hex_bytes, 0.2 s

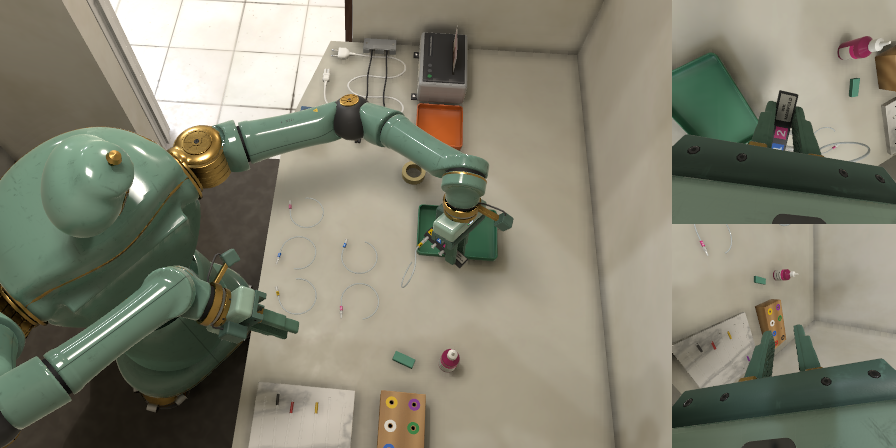R -112 991 289, 79 60 -11, 61 -79 4, 26. L 212 1120 481, 3 95 -30, -69 -20 -70, 21. Camera 1254, -2 90 44, 100 3 0

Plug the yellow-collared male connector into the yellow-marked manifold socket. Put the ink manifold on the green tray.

800800800800800800C467235E58A191A8557B7FF5
